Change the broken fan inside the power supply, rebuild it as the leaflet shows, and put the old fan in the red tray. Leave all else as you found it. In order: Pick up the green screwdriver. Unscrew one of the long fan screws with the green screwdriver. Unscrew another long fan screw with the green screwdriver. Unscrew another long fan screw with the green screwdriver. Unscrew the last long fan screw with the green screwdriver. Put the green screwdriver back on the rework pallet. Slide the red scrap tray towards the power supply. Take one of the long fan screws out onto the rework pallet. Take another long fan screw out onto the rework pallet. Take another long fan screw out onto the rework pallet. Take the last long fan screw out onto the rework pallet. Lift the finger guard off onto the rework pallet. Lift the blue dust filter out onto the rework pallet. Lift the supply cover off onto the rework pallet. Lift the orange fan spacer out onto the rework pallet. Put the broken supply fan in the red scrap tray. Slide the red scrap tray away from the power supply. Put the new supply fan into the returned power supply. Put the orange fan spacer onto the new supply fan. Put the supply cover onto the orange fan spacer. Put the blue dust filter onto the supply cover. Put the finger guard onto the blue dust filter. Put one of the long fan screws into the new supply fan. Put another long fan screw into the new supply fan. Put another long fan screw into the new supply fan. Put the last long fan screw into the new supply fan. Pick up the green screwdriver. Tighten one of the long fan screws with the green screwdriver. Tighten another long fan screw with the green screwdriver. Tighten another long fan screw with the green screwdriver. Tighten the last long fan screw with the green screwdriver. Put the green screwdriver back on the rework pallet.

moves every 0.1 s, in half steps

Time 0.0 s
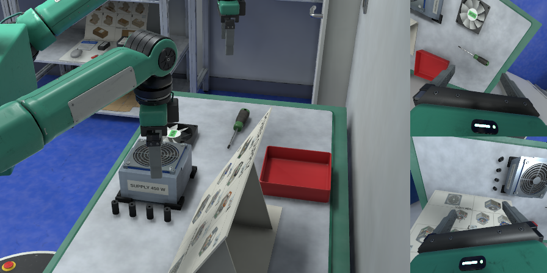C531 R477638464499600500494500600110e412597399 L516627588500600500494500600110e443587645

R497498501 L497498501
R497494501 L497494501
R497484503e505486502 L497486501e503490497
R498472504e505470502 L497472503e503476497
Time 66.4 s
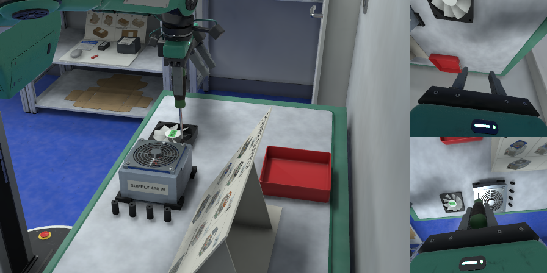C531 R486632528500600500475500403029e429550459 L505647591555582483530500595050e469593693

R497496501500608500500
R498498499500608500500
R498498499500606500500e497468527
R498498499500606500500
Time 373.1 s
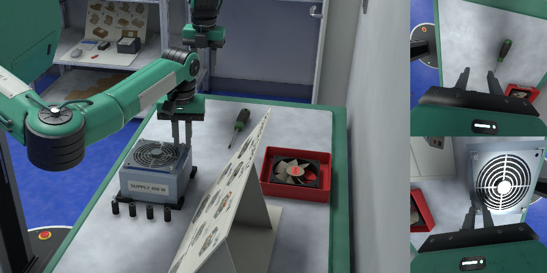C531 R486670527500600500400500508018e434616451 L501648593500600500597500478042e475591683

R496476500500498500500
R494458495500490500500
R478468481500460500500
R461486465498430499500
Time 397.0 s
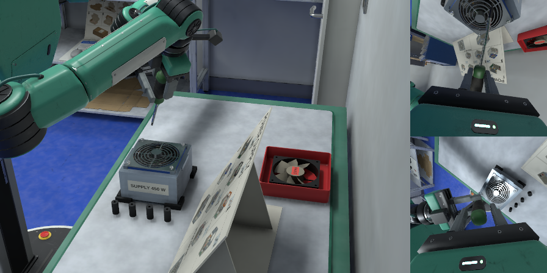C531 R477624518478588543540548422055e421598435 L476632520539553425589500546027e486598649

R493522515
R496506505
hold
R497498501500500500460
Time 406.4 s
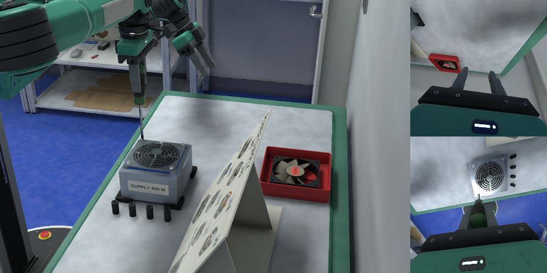C531 R462633533500600501476501403029e428569447 L505647591555582483530500595050e469593693

R495506496497608501500
R494506495500608500500
R494506495500602500500e496482505
R495506496499562502500
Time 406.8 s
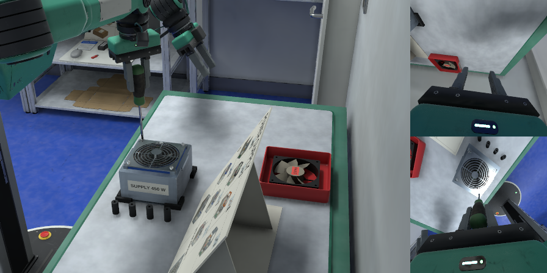C531 R461633533501600500411501455029e426564447 L505647591555582483530500595050e469593693

R496506498499522502500
hold
hold
R496498498
R496490498499492502500
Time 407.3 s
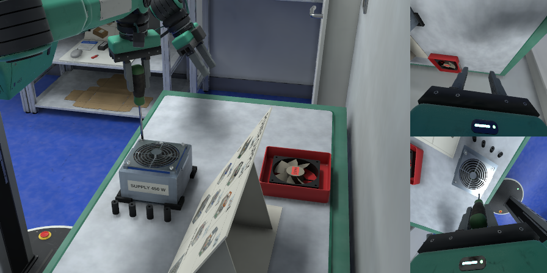C531 R461633533501600500409501458029e426564447 L505647591555582483530500595050e469593693

R498488499497454501500
R499492502498414499500
R498498504500398500500e509520500
R499498502500394500500
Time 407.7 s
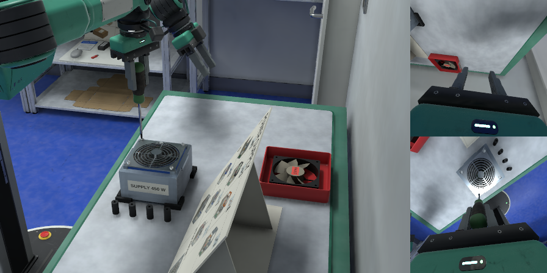C531 R461632533500600500436500424029e427566447 L505647591555582483530500595050e469593693

R499498502498392499500
R498500504498394499500
R496498505500394500500e506518501
R495498502500394500500
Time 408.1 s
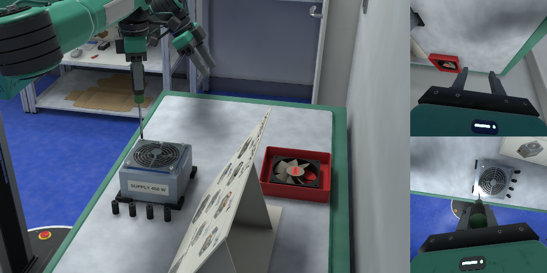C531 R462632534500600499512499401029e429571447 L505647591555582483530500595050e469593693

R495498502500394500500
R495498502500394500500
R496500500498392499500e506518501
R496498500498392499500
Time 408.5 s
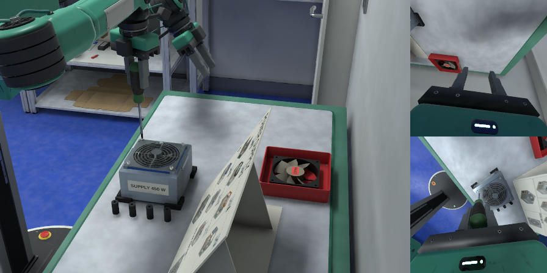C531 R461632534500600499586499450029e430575447 L505647591555582483530500595050e469593693

R493498501500394500500
R494498499500394500500e503518499
R495500498500392500500
R495498498498392499500
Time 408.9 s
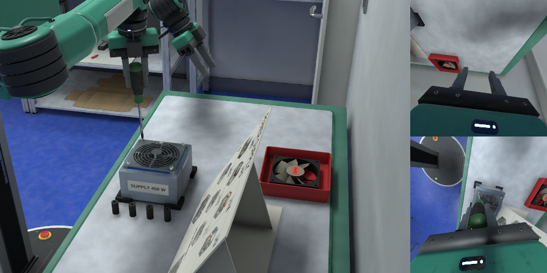C531 R460631534500600500598500519029e430579446 L505647591555582483530500595050e469593693

R495498498498394499500e503516499
R495498498497394501500
R497498497497394501500
R497500497500392500500e499512497
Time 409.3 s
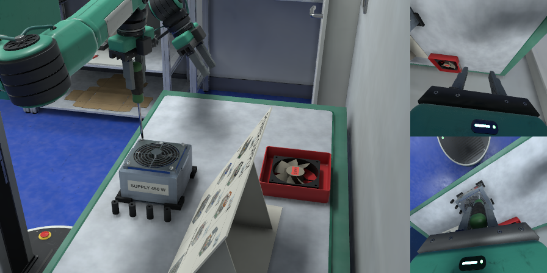C531 R460631533500600499545500589029e431583446 L505647591555582483530500595050e469593693

R497498497500392500500
R498496495498394499500
R500498496498394499500
R499500497498400499500
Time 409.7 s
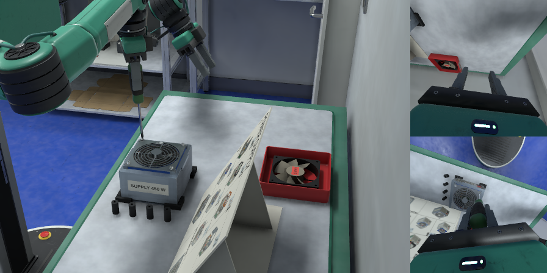C531 R460631533500600500475500597029e431586445 L505647591555582483530500595050e469593693

R498506499498438499500
R497510501500486500500
R497508501500542500500e500496500
R497504501500586500500e500490500
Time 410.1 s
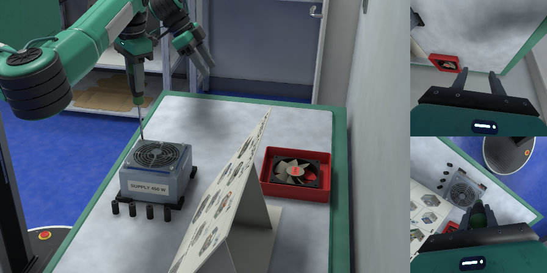C531 R460633533500600500453500588029e431587445 L505647591555582483530500595050e469593693

R499504502500606500500
R500502500500608500500e501490503
R500502500501608498500
R500502500501610498500e499488502
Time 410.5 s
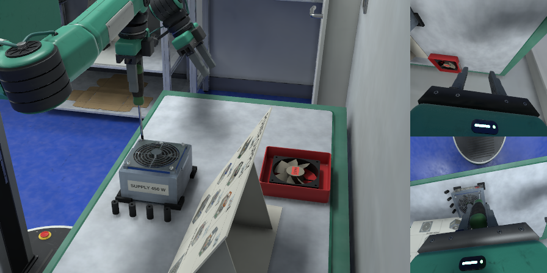C531 R460633533499600500520500598029e431584446 L505647591555582483530500595050e469593693

R500502500499610497500
R500502500499610497500e499484502
R500502500499608497500
R501502498498608499500
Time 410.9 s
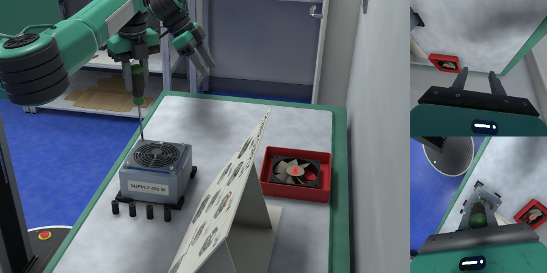C531 R460633534500600500590500543029e431581446 L505647591555582483530500595050e469593693

R501502498500610500500e497482501
R499502497498610499500
R499502497498610499500
R499502497498608499500
